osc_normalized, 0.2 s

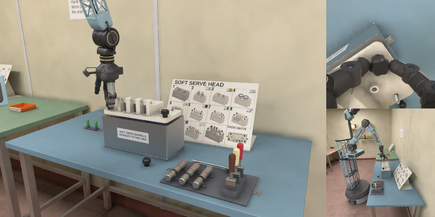R 618 129 207, 4 11 -99, 33 94 11, 27, tips 0 -28 176, 30 125 157, 0 22 179, -30 120 161. Base. Camera 7 -876 486, 66 71 -26, 73 -68 -3

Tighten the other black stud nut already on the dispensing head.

[0.000, 0.000, 0.000, 0.000, 0.000, 0.000, 0.88, 0.000, 0.107, -0.038, 0.000, -0.039, 0.034, 0.000, -0.141, -0.071, 0.000, -0.026, 0.023, 0.000, 0.000, 0.000]
